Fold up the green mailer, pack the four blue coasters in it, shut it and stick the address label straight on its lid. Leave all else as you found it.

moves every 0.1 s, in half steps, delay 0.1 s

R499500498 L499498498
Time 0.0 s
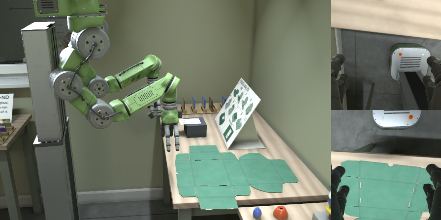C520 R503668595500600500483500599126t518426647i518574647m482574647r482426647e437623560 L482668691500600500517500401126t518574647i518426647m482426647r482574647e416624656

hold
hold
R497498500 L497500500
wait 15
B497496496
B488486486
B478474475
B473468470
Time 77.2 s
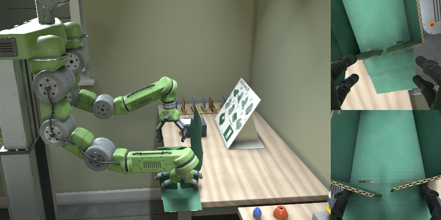C520 R512704569492575565600503508126t518408634i518592634m482567647r482433647e440653535 L505683636509599492405511528089t518553647i518448646m482447646r482554646e426644638

L468522578493566482500t500496500i500505499m500506499
Rr500501500 L461530576481550477500t500495500i500504496m500505496r500494496
L451538573469536474500t500493496r500498497
L446542570460528473500t500501500i500506498m500506498r500495499
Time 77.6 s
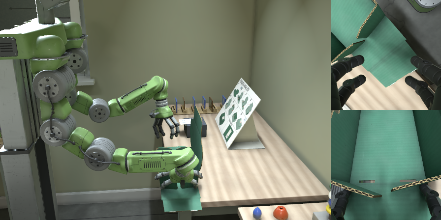C520 R512704569492575565600503508126t518408634i518592634m482567647r482432648e440653535 L498688654519595476432530567071t518545646i518459643m482459643r482541643e416652644

L446546567460526473500t500491500i500516496m500516496r500484496
L447550561461526475500t500497499i500502500m500501500r500498500
L446554554461526475500t500489498i500508499m500508499r500492499
L446558538466522468500t500502497i500491501m500491501r500509501
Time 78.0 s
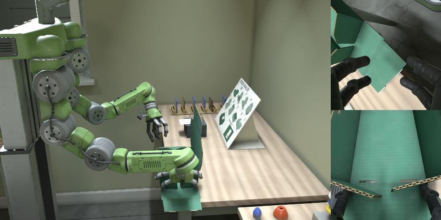C520 R512704569492575565600503508126t518408634i518592634m482567647r482433648e440653535 L487697666528579446453560564055t518539645i518468641m482468641r482532641e413655650

L447564520473518463500t500500499i500499500m500499500r500501500
L447572502477514459500t500504497i500492500m500492500r500508500
L453576489480512457500t500502498
L466580486485510466500
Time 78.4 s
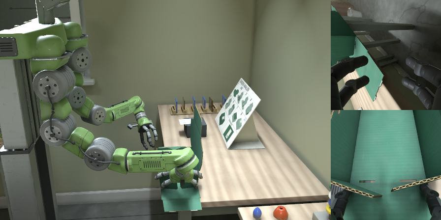C520 R512704569492576565600503508126t518408634i518592634m482567647r482433648e440653535 L478709669537560429476580555058t518538643i518464641m482464641r482536641e410659652

L483580488491506476500
L501582494496504488500
L513580494
L530556496
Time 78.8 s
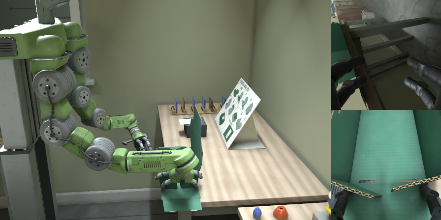C520 R512704569492575565600503508126t518408635i518592634m482567647r482433648e440653535 L474727667543545422496588548064t518540641i518460641m482460641r482540641e412664658

L543532496
L553510498
L553500498
L536498499
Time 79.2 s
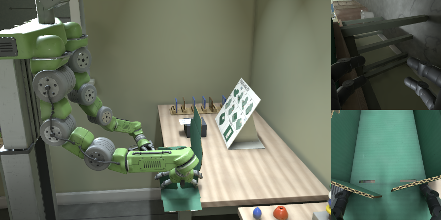C520 R512704569492576565600503508126t518408635i518592634m482567647r482433648e440653535 L483733666543546422495587548064t518540641i518460641m482460641r482540641e419662663

hold
hold
hold
hold
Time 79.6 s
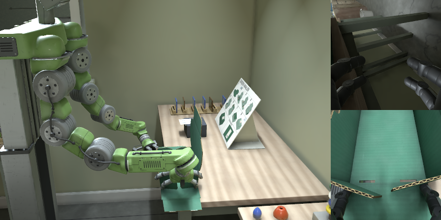C520 R512704569492576565600503508126t518408635i518592634m482567647r482433648e440653535 L486733666543546422495587549064t518540641i518460641m482460641r482540641e420662664

hold
L502500499
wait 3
L502466499500502500500
L502432499500504500500
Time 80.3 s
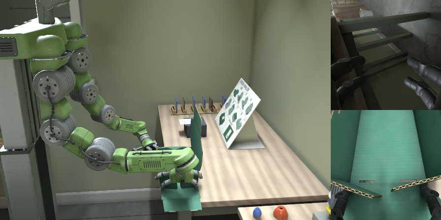C520 R512704569492576565600503508126t518408635i518592634m482567647r482433648e440653535 L486733666543546422495587549064t518540641i518460641m482460641r482540641e419662663

L501414494
L500414490500506500500
L502416480500510500500
L505418471500512500500e494492479
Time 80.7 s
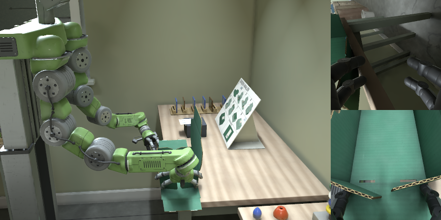C520 R512704569492575565600503508126t518408635i518592634m482567647r482433648e440653535 L486716665541547422496586550064t518540641i518460641m482460641r482540641e416661657

L507424461500514500500e496494480
L509430457501518502500
L513442456501528504500
L518454452499538508500
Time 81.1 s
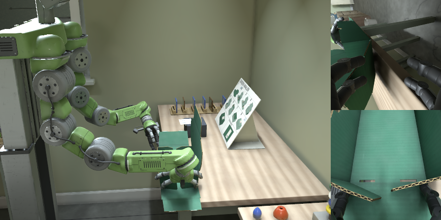C520 R512704569492575565600503508126t518408635i518592634m482567647r482433648e441652535 L488701657531549419501586552064t518540641i518460641m482461641r482540641e416658654

L523462453499542508500m500498500
Re508500501 L529470450500540510500e566448518
L540476447502528509500
L550482441503516507500
